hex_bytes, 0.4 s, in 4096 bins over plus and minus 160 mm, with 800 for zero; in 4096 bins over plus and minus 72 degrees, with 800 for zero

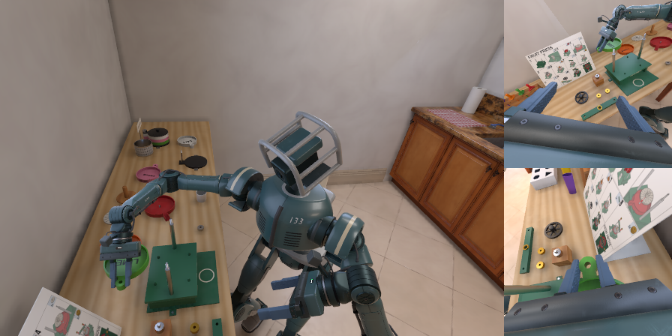R -358 785 508, 12 71 -70, -98 0 -18, 29. L 84 597 362, -87 48 10, 33 42 85, 110. Base. Camera 1769, 4 55 84, 100 -7 0

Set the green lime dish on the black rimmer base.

800800800800800800FED80080080080080080000076675B7E5
